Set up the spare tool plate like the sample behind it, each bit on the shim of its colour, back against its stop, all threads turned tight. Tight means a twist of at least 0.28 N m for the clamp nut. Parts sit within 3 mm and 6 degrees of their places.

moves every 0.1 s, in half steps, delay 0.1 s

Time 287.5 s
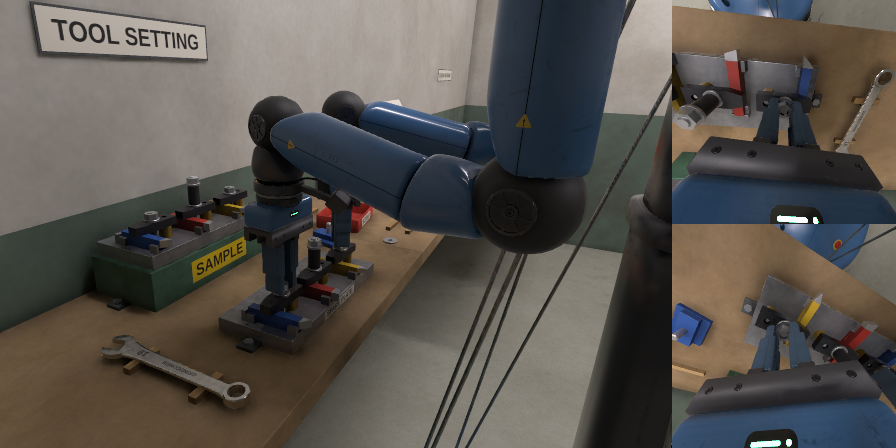C519 R502574439500600500507500400018e581525445 L480574394500600500438500421018e543525346

R501498499500616500500 L501500499501616501500
R501498499500614500500 L500500500500614500500
R501498499500616500500 L500500500500616500500
R500498500500616500500 L500500500501616501500
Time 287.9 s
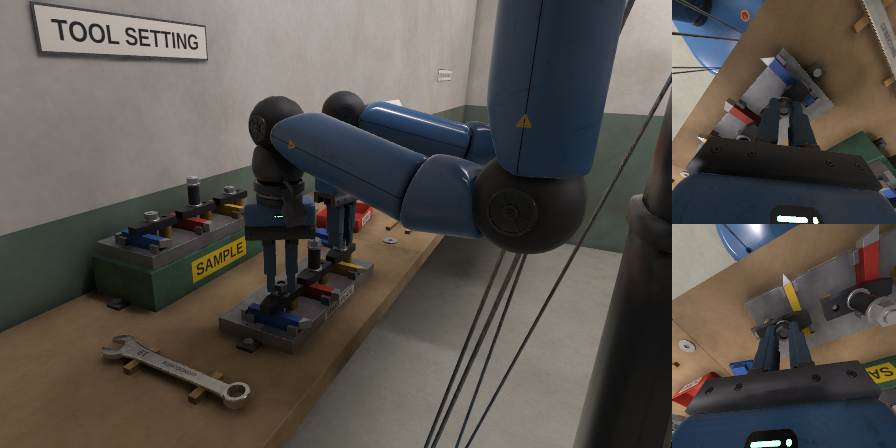C519 R502574439500600500428500431018e582525445 L480575394500600500400500497018e543525346

R500498500500614500500 L500500500500614500500
R500498500500614500500 L500500500500614500500
R500498500500616500500 L500500500501616501500
R500498500500616500500 L501500499500616500500
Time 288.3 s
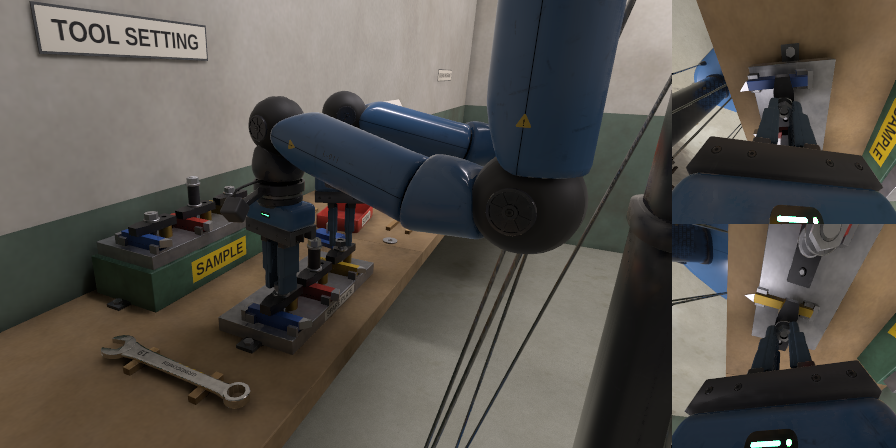C519 R502574439500600500401500510018e582525445 L480575394500600500433500574018e543525346

R500498500500614500500 L501500499500614500500
R500498500500614500500 L501500499500614500500
R500498500500608500510 L501500499500608500510
R500498500500568500509 L501500499500568500509
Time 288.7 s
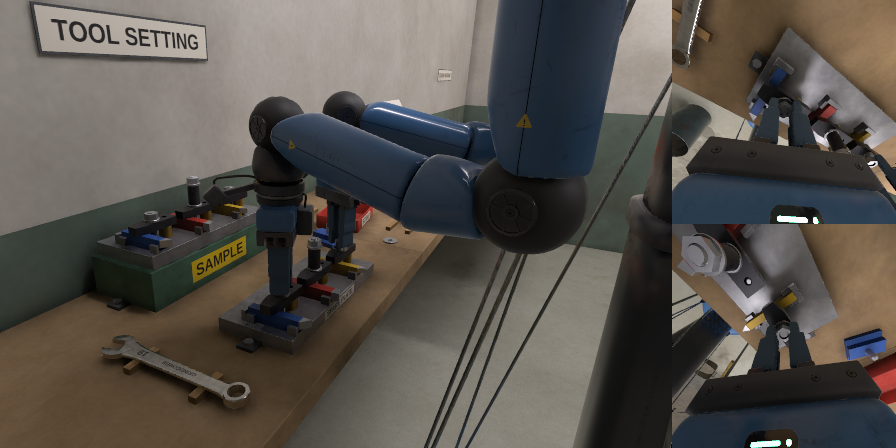C519 R502574439500600500444500583018e582525445 L480575394500600500514500599018e543525346

hold
hold
R500498500500500500500
L499498501500500500500
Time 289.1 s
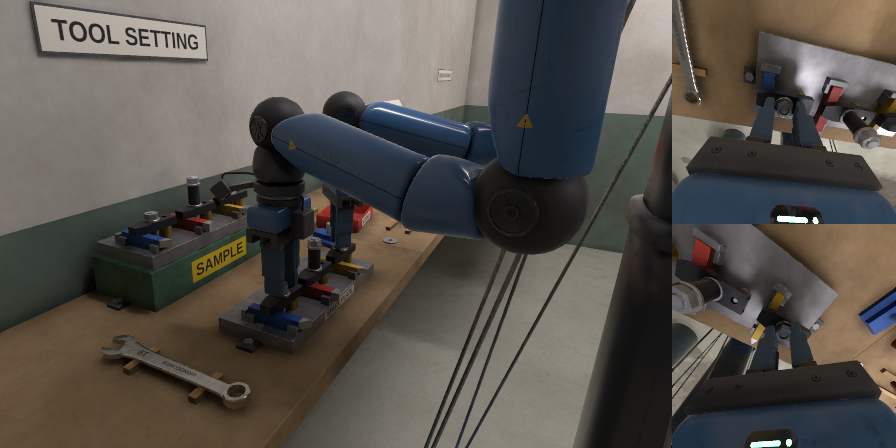C519 R502574439500600500471500596027e582525445 L480575394500600500543500590028e543525345

hold
hold
hold
hold
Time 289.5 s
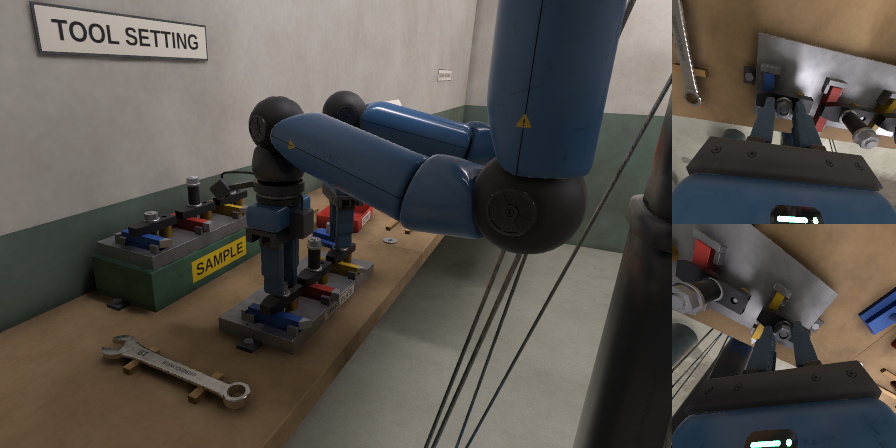C519 R502574439500600500471500596027e582525445 L480575394500600500543500590027e543525346

hold
R501500499500452500500 L501500499500452500500
R500500500500402500500 L500500500500404500500
R500500500500386500500 L500500500500386500500
R500500500500386500500 L500500500500384500500
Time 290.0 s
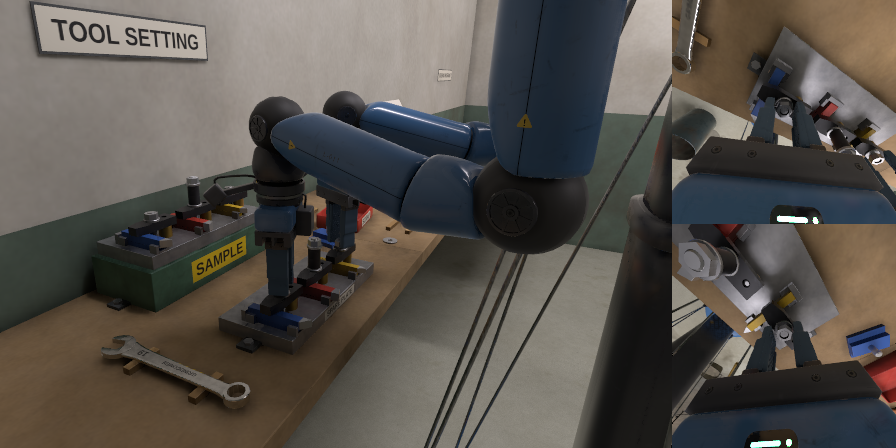C519 R502574439500600500431500572027e582525445 L480575394500600500498500600027e543525346

R500500500500386500500 L500500500500386500500
R500500500500384500500 L500498500500386500500
R500498500500384500500 L500498500500384500500
R500498500500386500500 L500500500500384500500
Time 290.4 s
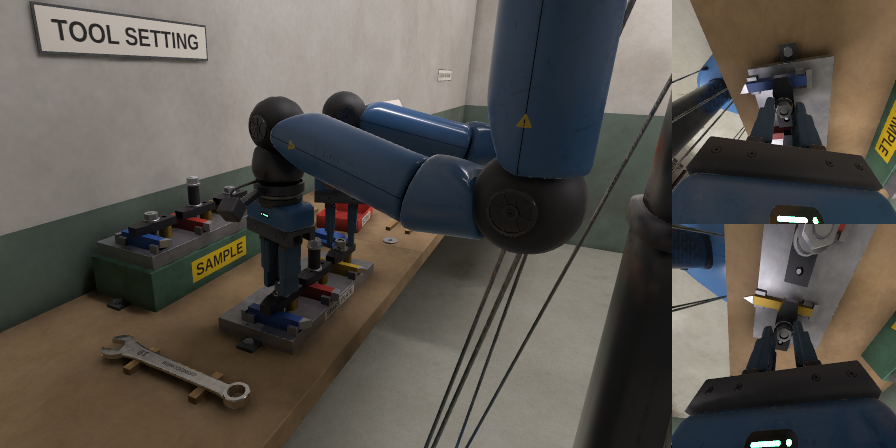C519 R502575439500600500400500494027e582525445 L480575394500600500422500563027e543525346

R500500500500386500500 L500500500500384500500
R500500500500384500500 L501500499500386500500
R500500500500384500500 L501500499500386500500
R500498500500386500500 L500500500500384500500
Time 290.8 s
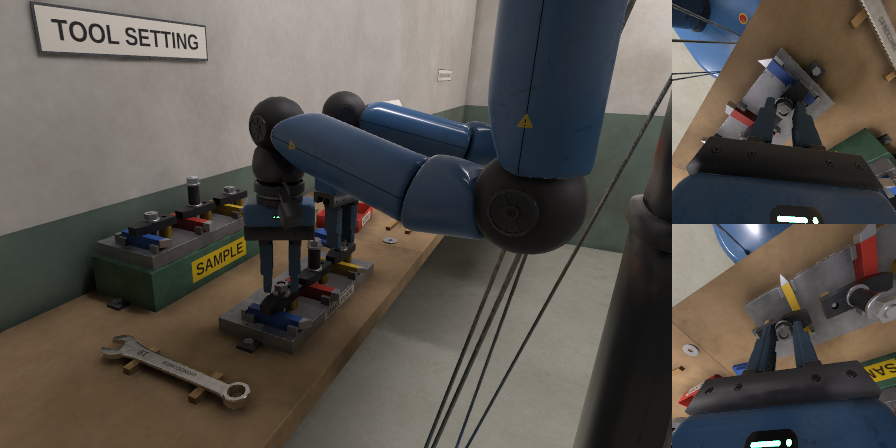C519 R502574439500600500441500420027e582525445 L480575394500600500402500481027e543525345

R500498500500386500500 L500498500500384500500
R500500500500384500500 L501498501500386500500
R500500500500384500500 L501500501500386500500
R501500499500386500500 L500500500500384500500
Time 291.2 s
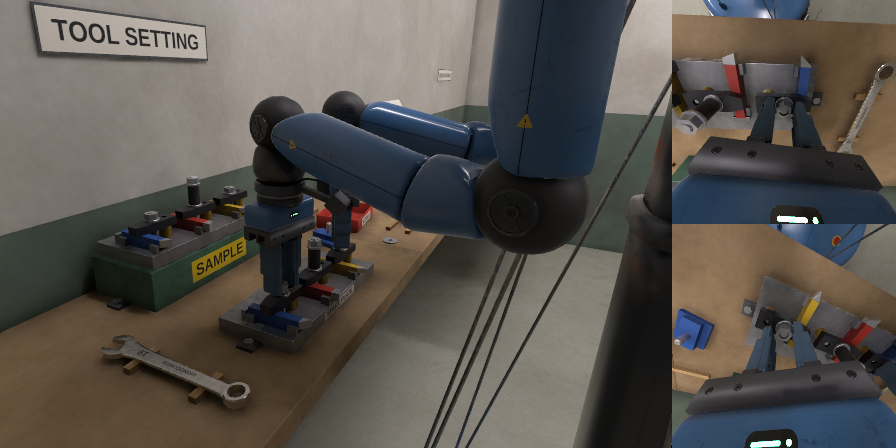C519 R502574439500600500523500403027e581525445 L480575394500600500452500412027e543525345

R501500499500386500500 L500500500500384500500
R500500500500384500500 L500500500500386500500
R500500500500384500500 L500500500500386500500
R500498500500384500500 L500498500501384501500
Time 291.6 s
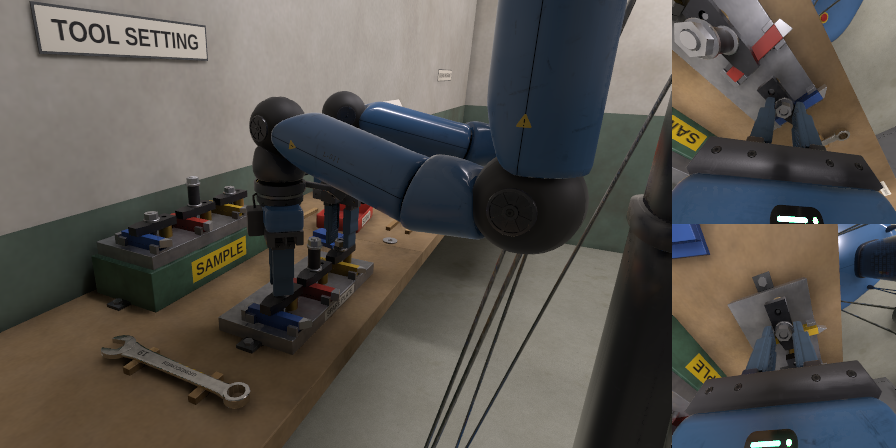C519 R502574439500600500589500455027e581525445 L480575394500600500536500407027e543525346

R501498501501384501500 L500498500501384501500
R500500500501386501500 L500500500501386499500
R500500500500386500500 L500500500501384499500
R500500500500392500486 L500500500500392500486
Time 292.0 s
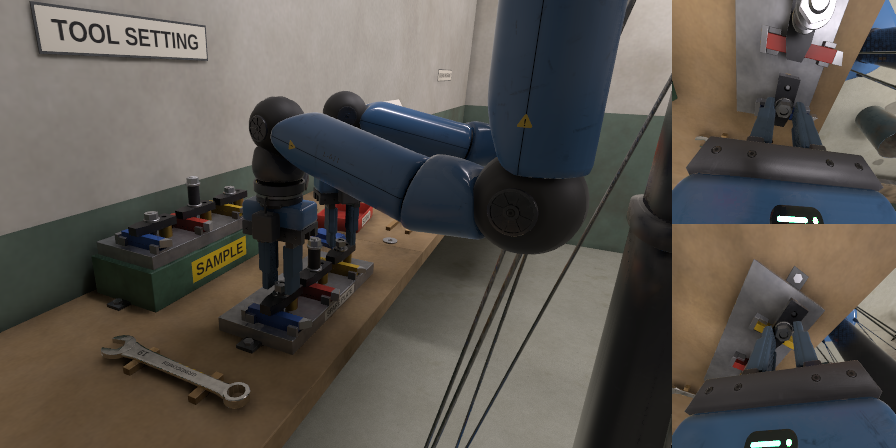C519 R502574439500600500592500540027e582525445 L480575394500600500595500468027e543525346

R500500500500432500500 L500500500500434500500
L500500500500478500500
L501500499500496500500
hold
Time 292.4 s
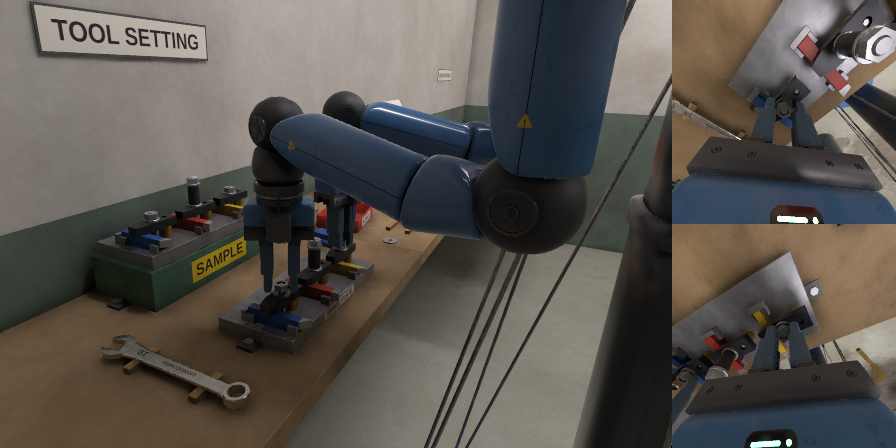C519 R502574439500600500568500573018e582525445 L480575394500600500600500508020e543525346

hold
R500498500500500500492
L500498500500500500492
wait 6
R500496500500548500500 L500496500500548500500
R500496500500596500500 L500498500500598500500
R500496500500614500500 L500498500500614500500
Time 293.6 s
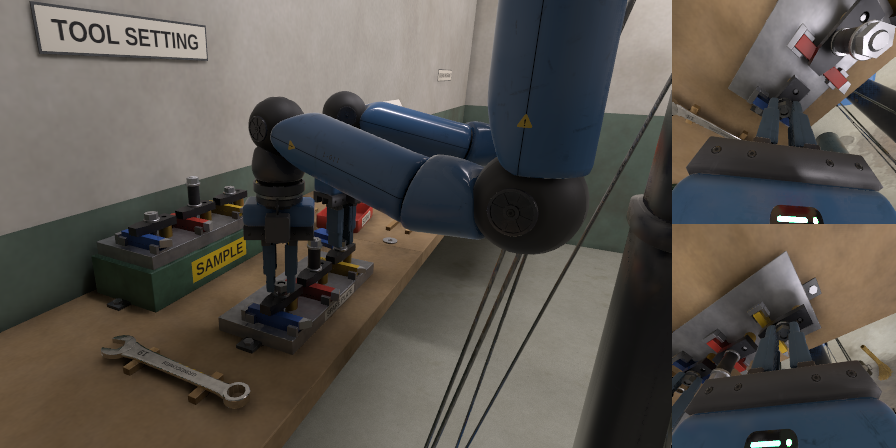C519 R502575439500600500578500562018e582525445 L480575394500600500600500494018e543525346

R500496500500616500500 L500498500500614500500
R500498500500614500500 L500496500500614500500
R500498500500614500500 L500496500500616500500
R500498500500616500500 L500496500500616500500
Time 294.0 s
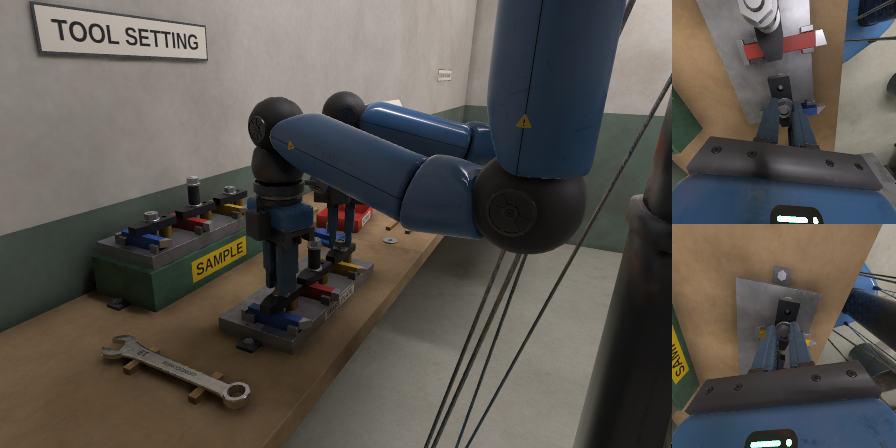C519 R502575439500600500598500481018e582525445 L480575394500600500560500420018e543525346

R500498500500616500500 L500496500500616500500
R500498500500614500500 L501498499501614501500
R500498500500614500500 L501498499501614501500
R500496500500616500500 L501498499500616500500
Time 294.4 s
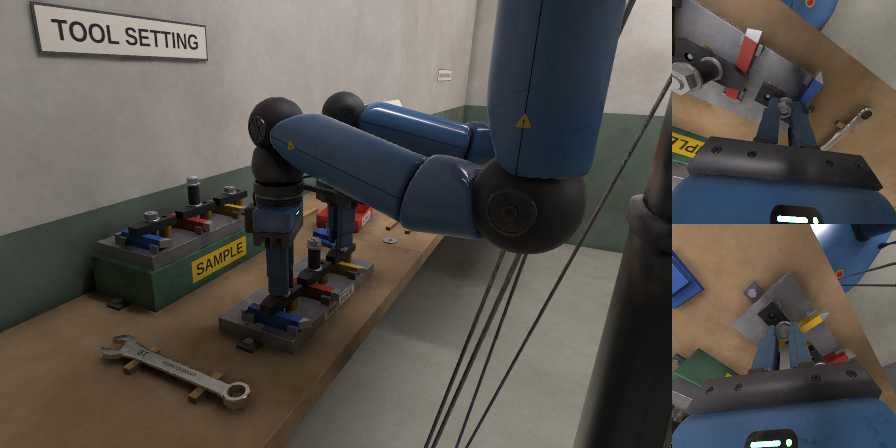C519 R502575439500600500548500413018e581525445 L480575394500600500477500403018e543525346

R500496500500616500500 L501498499500616500500
R500496500500616500500 L500498500500614500500
R500496500500616500500 L500498500500614500500
R500496500500614500500 L500496500500616500500
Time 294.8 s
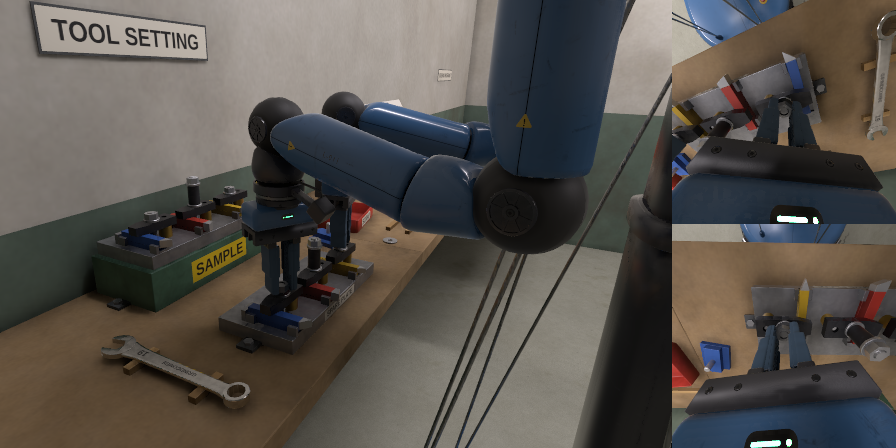C519 R502575439500600500464500407018e581525445 L480575394500600500411500455018e543525346

R500496500500614500500 L501496499500616500500
R500496500500616500500 L501496499501614501500
R500498500500616500500 L501496499500614500500
R500498500500614500500 L500496500500616500500
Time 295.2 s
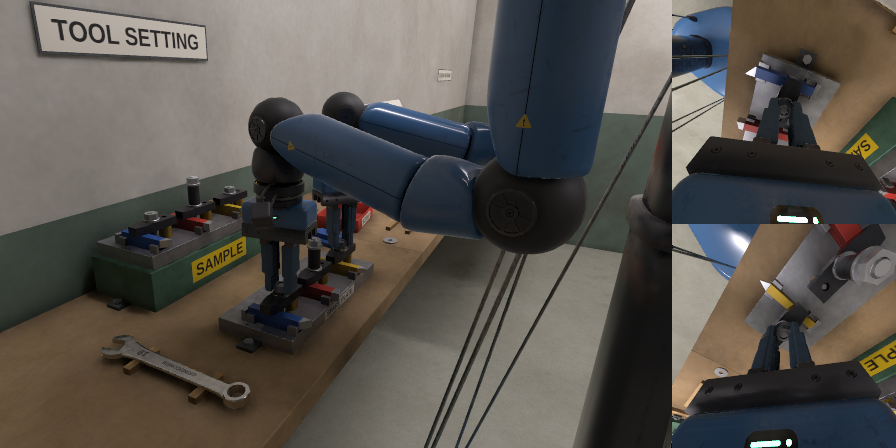C519 R502575439500600500405500468018e582525445 L480575394500600500408500539018e543525346

R500496500500614500500 L500496500501616501500
R500496500500616500500 L500496500501614501500
R500496500500616500500 L500496500500614500500
R500496500500614500500 L500496500500616500500
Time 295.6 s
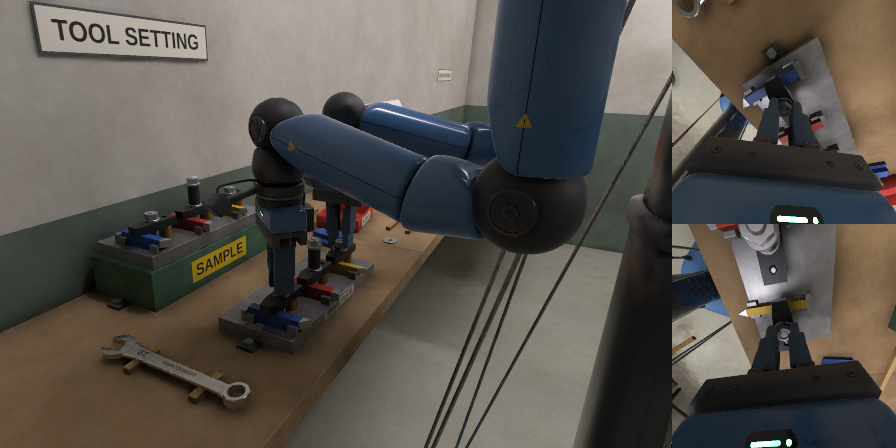C519 R502575439500600500415500552018e582525445 L480575394500600500471500596018e543525346

R500496500500606500510 L500496500501608501510
R500496500500568500509 L500496500501568501509
hold
hold
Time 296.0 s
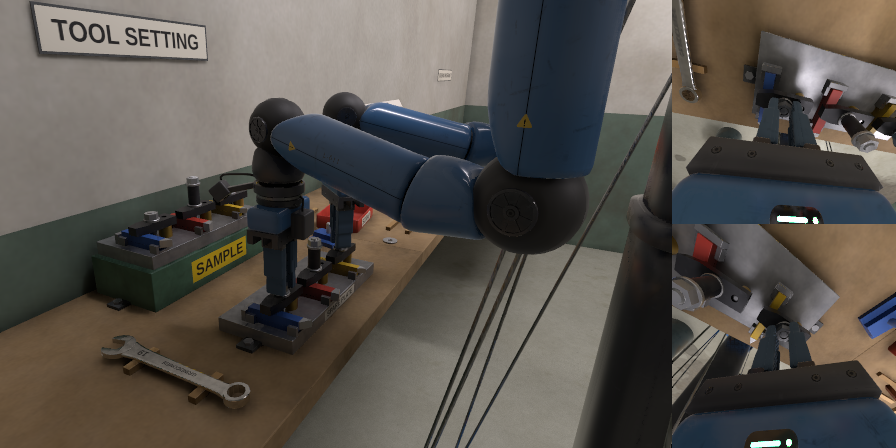C519 R502575439500600500470500595019e582525445 L480575394500600500542500591018e543525345

hold
hold
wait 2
R500500500
hold
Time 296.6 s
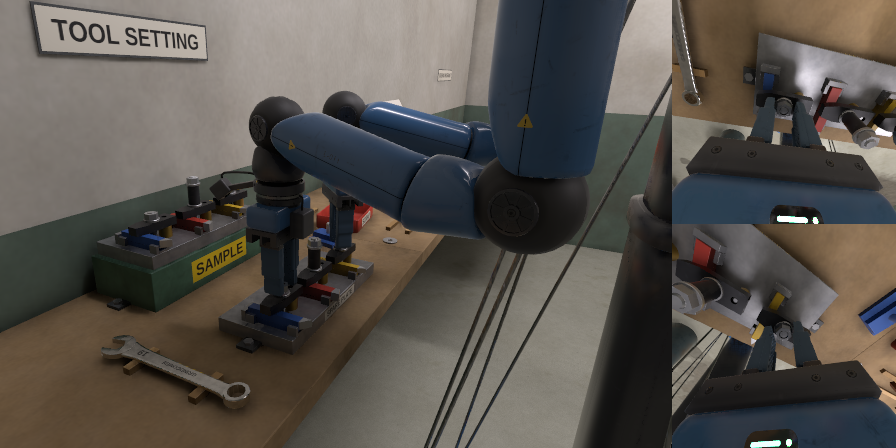C519 R502574439500600500471500596027e582525445 L480575394500600501543500590027e543525345

R500502500 L501502499
hold
hold
hold
R500498500500452500500 L500498500500452500500
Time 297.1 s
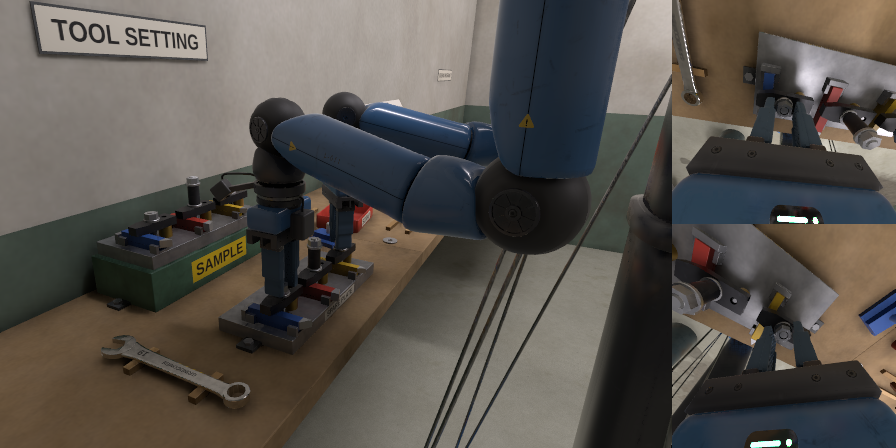C519 R502575439500600500471500596027e582525445 L480575394500600500543500591027e543525345

R500498500500404500500 L501498501500404500500
R500500500500388500500 L501500501500386500500
R501500499500386500500 L500500500500386500500
R500500500500384500500 L500500500500386500500
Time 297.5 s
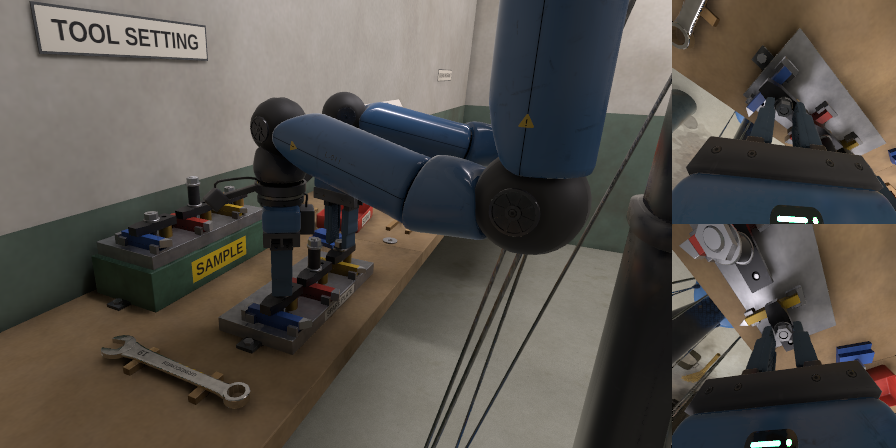C519 R502575439500600500417500556027e582525445 L480575394500600500476500597027e543525345

R500500500500384500500 L500498500500386500500
R500498500500386500500 L500498500500386500500
R500498500500386500500 L500500500501384499500
R500500500500384500500 L500500500501384499500
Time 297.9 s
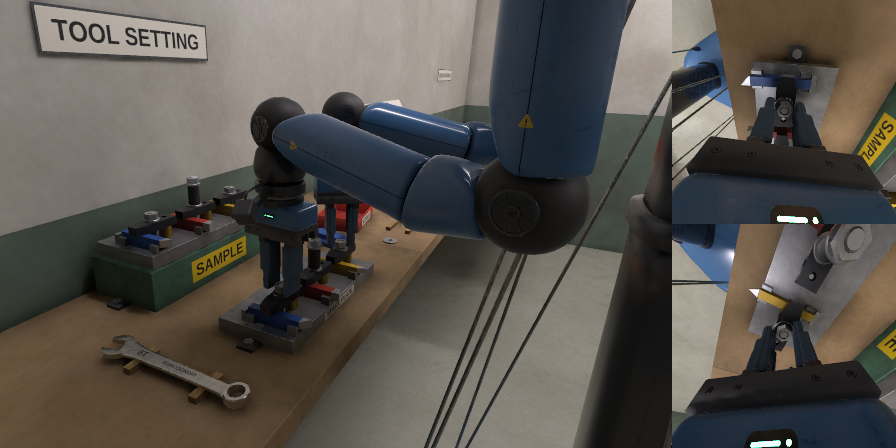C519 R502575439500600500404500473027e582525445 L480575394499600500410500544027e543525345

R500500500500384500500 L500500500500384500500
R500500500500386500500 L500500500500386500500
R500498500500386500500 L500500500500386500500
R501498499500384500500 L500498500500384500500
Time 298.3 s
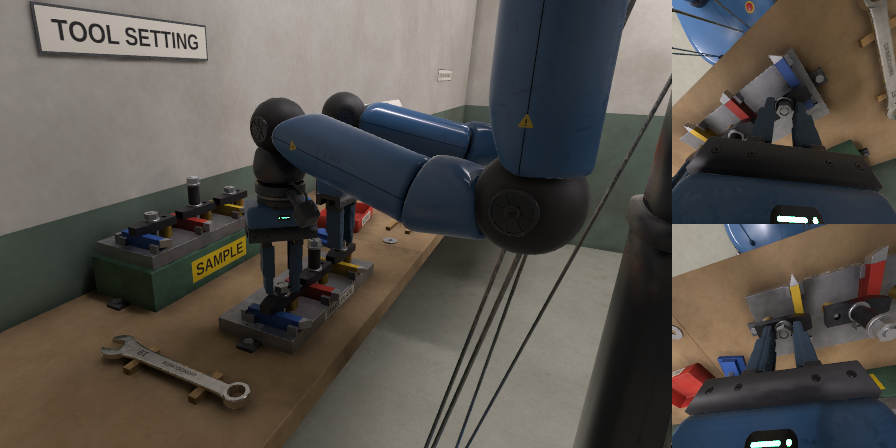C519 R502575439500600500459500409027e581525445 L480575394500600500408500460027e543525345

R501500499500384500500 L500498500501384499500
R500500500500384500500 L500500500501384499500
R500500500500386500500 L500500500500386500500
R500500500500386500500 L500500500500386500500
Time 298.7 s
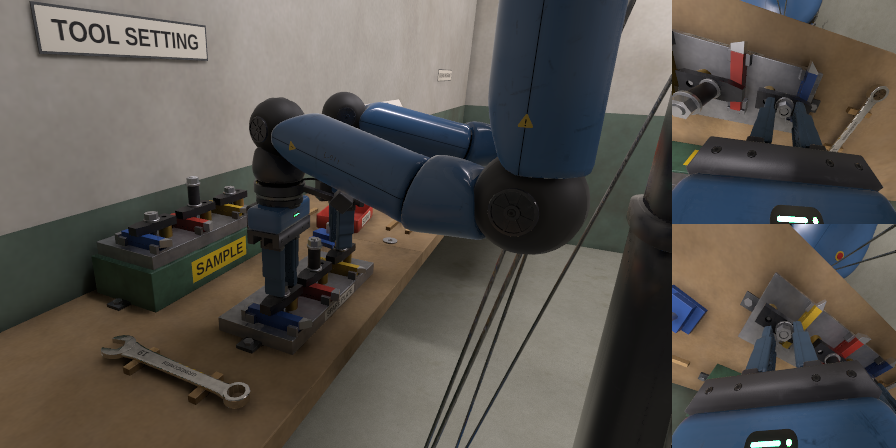C519 R502575439500600500544500410027e582525445 L480575394500600500472500404027e543525345

R500500500500384500500 L500500500500384500500
R500498500500384500500 L501500499500384500500
R500498500500384500500 L501498499500384500500
R500500500500386500500 L500498500500386500500
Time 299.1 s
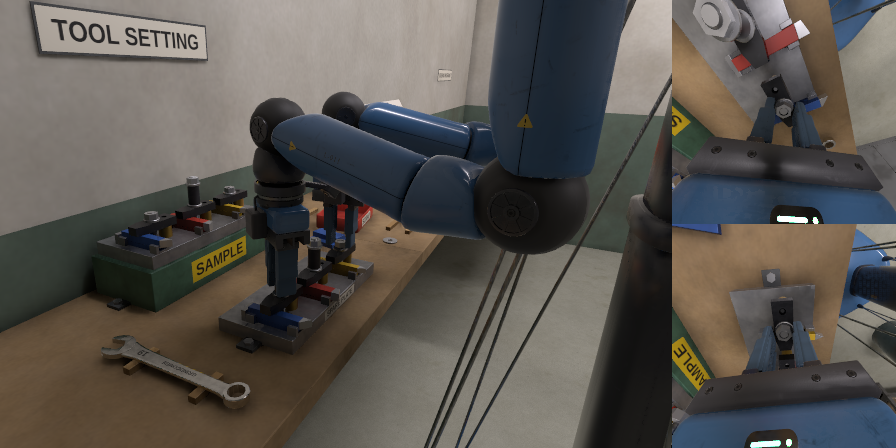C519 R502575439500600500597500476027e581525445 L480575394500600500556500417027e543525345

R500500500500386500500 L500500500500386500500
R500500500500386500500 L501500501500386500500
R500500500500392500486 L501500501500392500486
R500500500500432500500 L500498500500432500500
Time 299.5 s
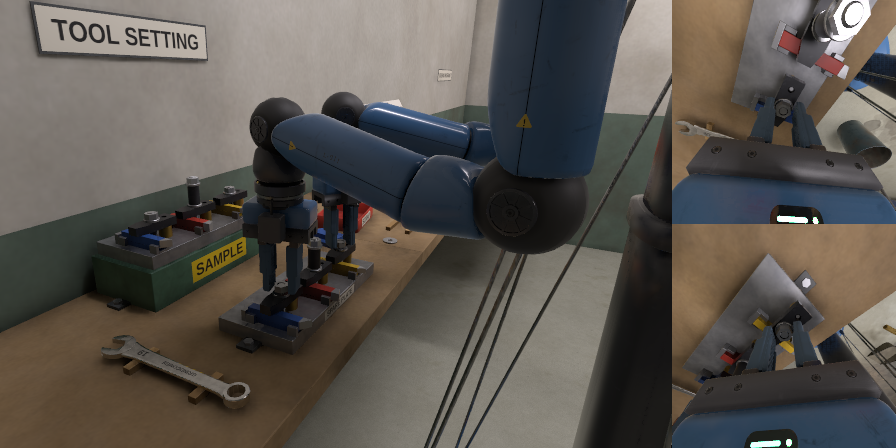C519 R502575439500600500582500558027e581525445 L480575394500600500599500488027e543525346

hold
hold
hold
hold
R500498500499500501492 L503500500500500500492
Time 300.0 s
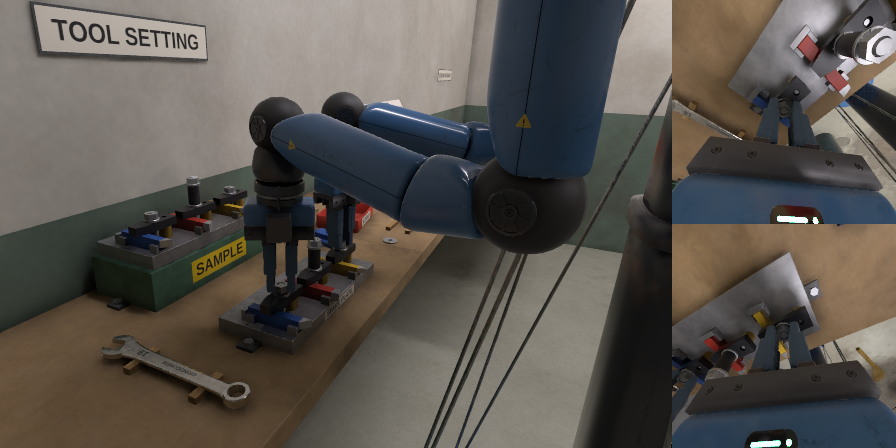C519 R502575439501600500569500573018e581525445 L480575394500600500600500508018e543525346

hold
hold
hold
R500498500501548501500 L501500499500548500500
R500500500501596501500 L501500499500596500500
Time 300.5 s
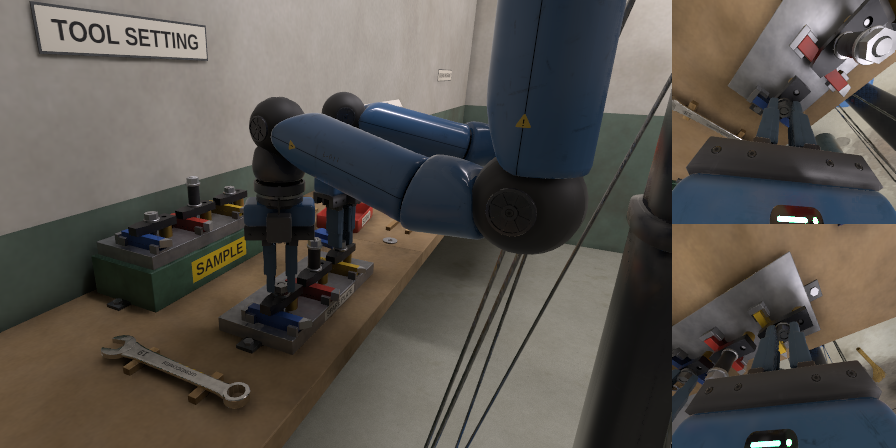C519 R502575439500600500569500573018e581525445 L480575394500600500600500508018e543525346

R500500500500614500500 L501500499500614500500
R500500500500616500500 L501500499500616500500
R500500500500616500500 L503500500500616500500
R500500500500614500500 L503500500500614500500
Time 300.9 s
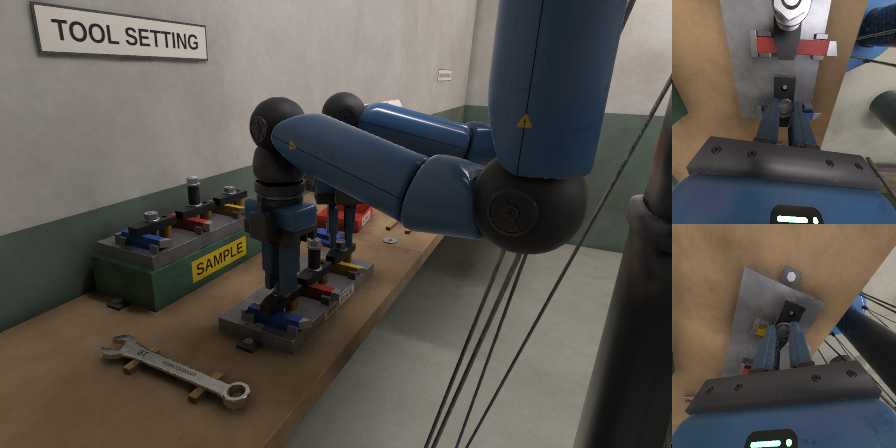C519 R502575439500600500600500502018e582525445 L480575394500600500576500435018e543525345

R500500500500614500500 L503500500500616500500
R499500499500616500500 L503500500500616500500
R499500499500616500500 L501500499500616500500
R499500499500616500500 L501500499500616500500
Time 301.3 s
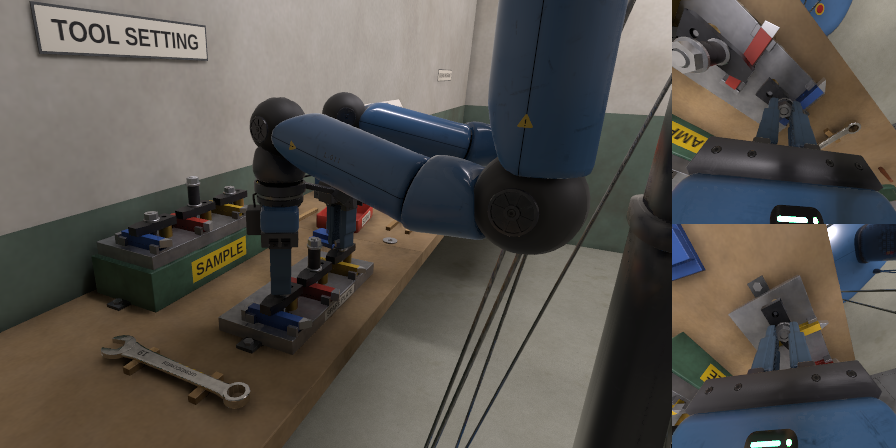C519 R503575439500600500566500425018e582525445 L480575394500600500499500400018e543525345

R499500499501614501500 L501500501500616500500
R500500500501614501500 L501500501500616500500
R500500500500616500500 L503500500500614500500
R500500500500616500500 L503500500500614500500
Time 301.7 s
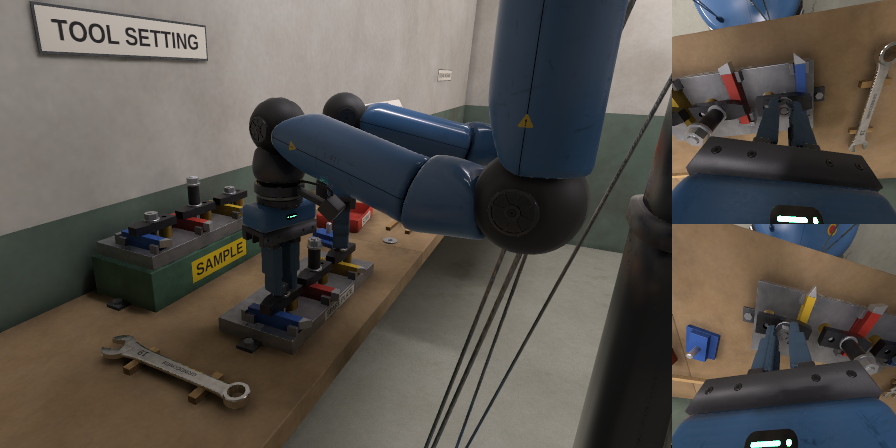C519 R503575439500600500485500401018e582525445 L480575394500600500423500437018e543525345

R500500500500614500500 L503500500500616500500
R500500500500614500500 L503500500500616500500
R499500501500616500500 L503500500500616500500
R499500501500616500500 L503500500500616500500
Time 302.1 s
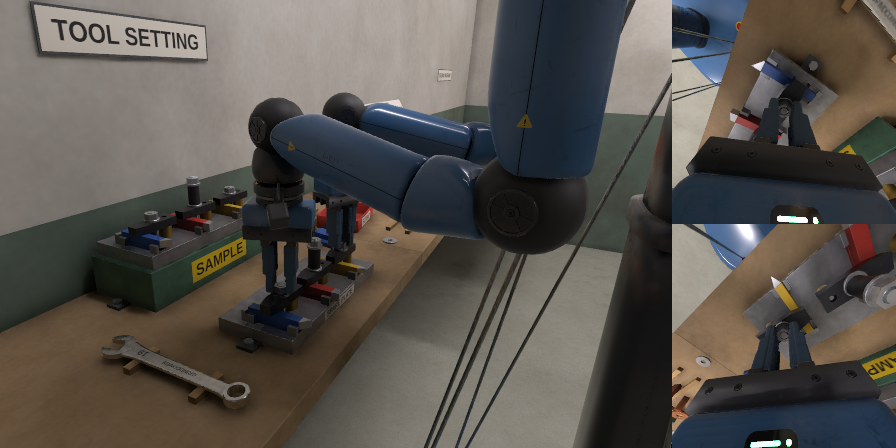C519 R502575439500600500415500448018e582525445 L480575394500600500402500518018e543525345

R500500500500616500500 L503500500500616500500
R500500500500616500500 L503500500500614500500
R500500500500614500500 L503500500500614500500
R500500500500614500500 L503500500501616501500
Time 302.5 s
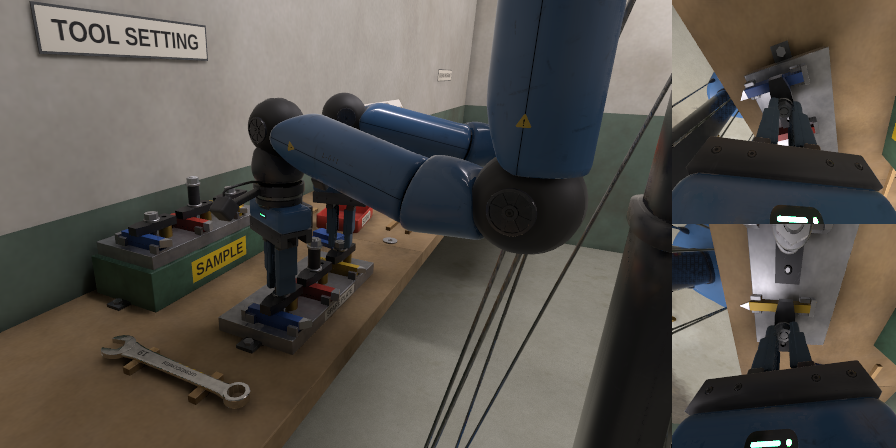C519 R502575439500600500405500532018e582525445 L480575394500600500451500587018e543525346

R500498500500616500500 L503500500501616501500
R500498500500608500510 L503500500500608500510
R500498500500566500509 L503500500500568500509
R500498500500522500500
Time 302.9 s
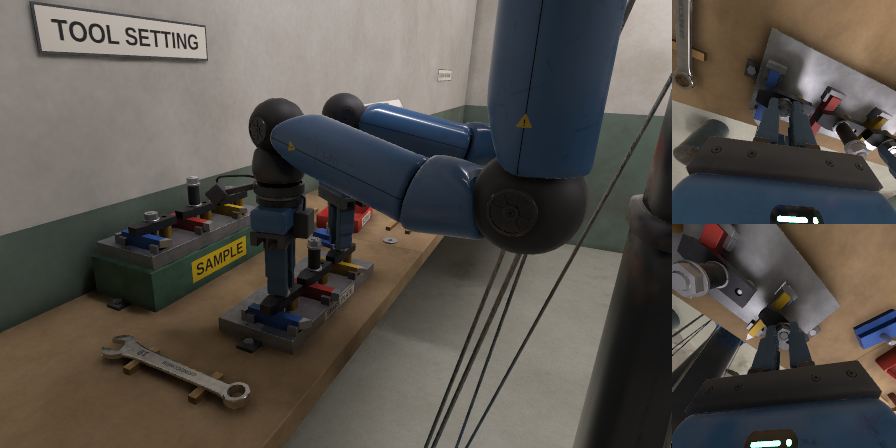C519 R502575439500600500462500592018e582525445 L480575394500600500534500594018e543525346

hold
R503500500
R503500500500500500500 L500500500
hold
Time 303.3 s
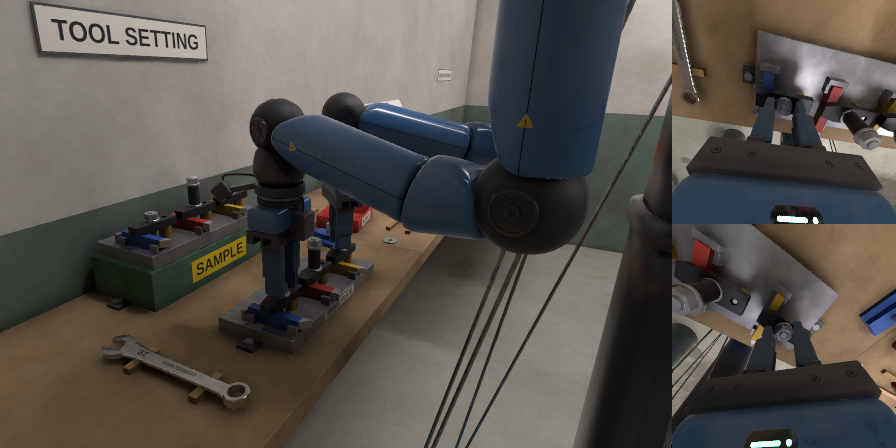C519 R502575439500600500471500596027e582525445 L481575394500600500543500590027e543525345

hold
hold
hold
R500500500500452500500 L500498500500452500500
R500500500500402500500 L500498500500404500500
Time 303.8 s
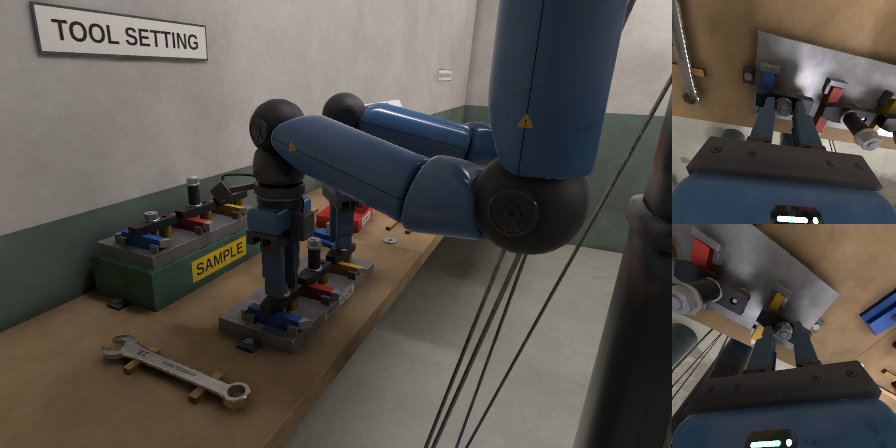C519 R502575439500600500467500594027e582525445 L481575394500600500538500592027e543525345

R500500500500386500500 L500500500500386500500
R500500500500386500500 L500500500500386500500
R500500500500386500500 L500500500500386500500
R500498500500386500500 L500500500500386500500
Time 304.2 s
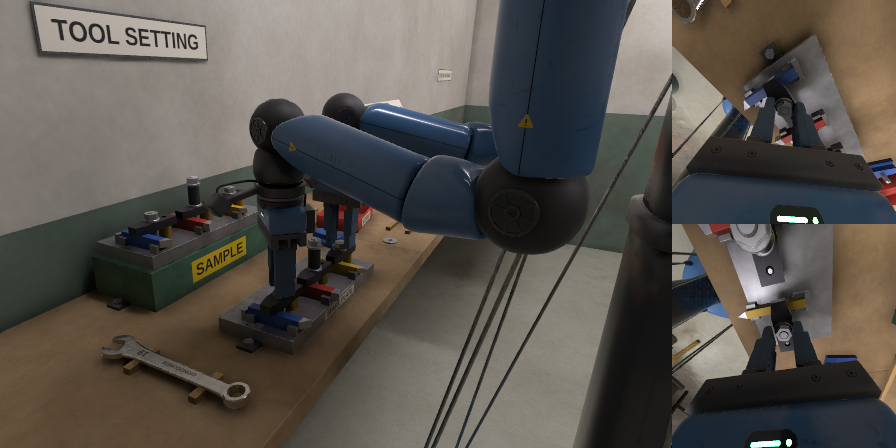C519 R502575439500600500407500537027e582525445 L480575394500600500456500590027e543525345

R500498500500384500500 L500500500500384500500
R500500500500384500500 L500500500500384500500
R500500500500384500500 L500498500500384500500
R501500499500386500500 L500498500500386500500
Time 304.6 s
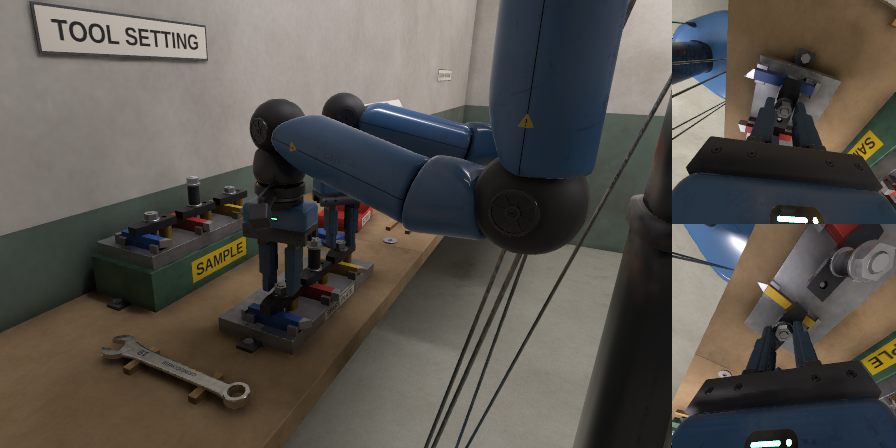C519 R502575439500600500412500452027e582525445 L480575394500600500403500524027e543525345

R501500499500386500500 L500500500500386500500
R500500500500384500500 L500500500501384499500
R500498500500384500500 L500500500501384499500
R500498500500386500500 L500500500500386500500
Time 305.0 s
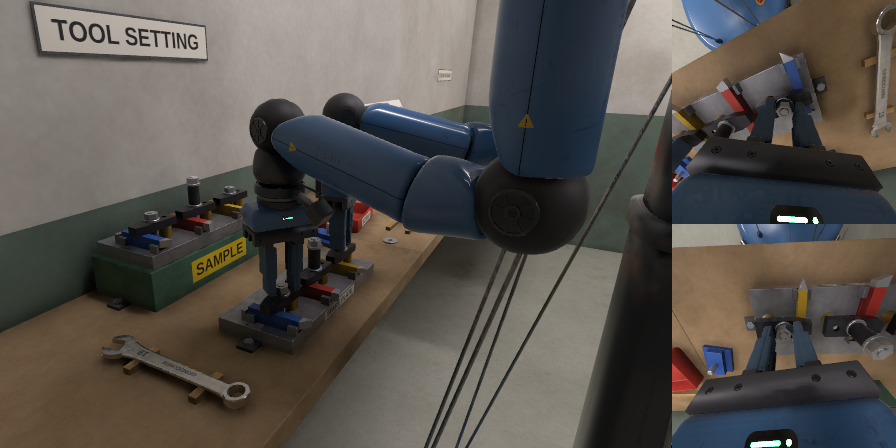C519 R502575439500600500480500402027e582525445 L480575394500600500420500441027e543525345

R500500500500386500500 L500500500500386500500
R500500500500384500500 L500498500500384500500
R500500500500384500500 L501498499500384500500
R500500500500386500500 L501500501500386500500
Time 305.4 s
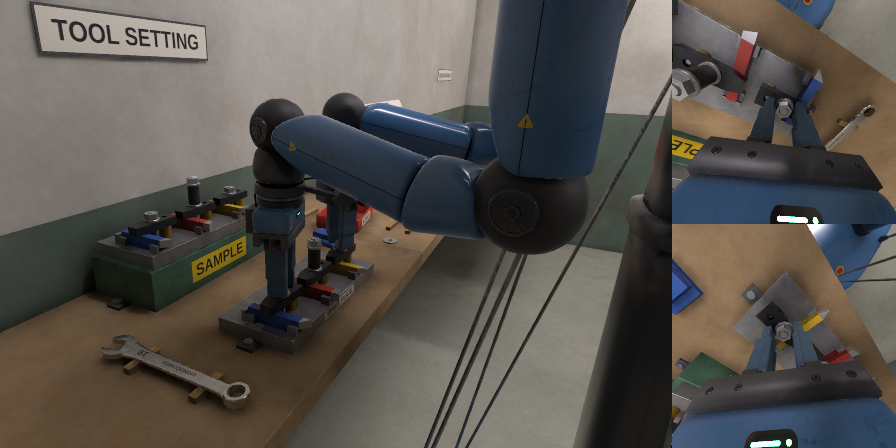C519 R502575439500600500562500422027e582525445 L480575394500600500494500400027e543525345

R500500500500386500500 L501500501501386499500
R500498500501384501500 L500500500501384499500
R500498500501384501500 L500500500500384500500
R500500500500386500500 L500500500500386500500
